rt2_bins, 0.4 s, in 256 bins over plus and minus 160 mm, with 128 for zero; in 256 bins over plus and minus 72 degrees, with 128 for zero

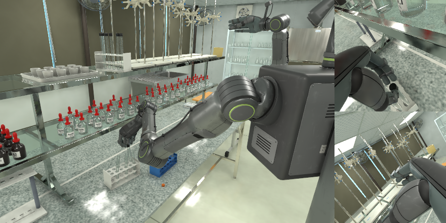R 725 8 860, 44 87 -24, 89 -38 25, 114, tips 18 -13 147, 25 124 148, 5 125 149, -15 125 145, -33 123 122. L 647 596 211, 22 2 -98, 36 -93 6, 20, tips 18 -38 147, 28 -75 149, 8 -76 148, -12 -48 78, -26 -46 71. Camera -455 572 793, 93 -17 -33, -17 -99 2

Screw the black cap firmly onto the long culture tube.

0 128 128 128 128 128 128 0 128 128 128 128 128 128 128 128 128 128 128 128 128 128 128 128 127 127 135 111 149 210 128 129 129 128 128 128 128 129 128 128 128 128 129 128 128
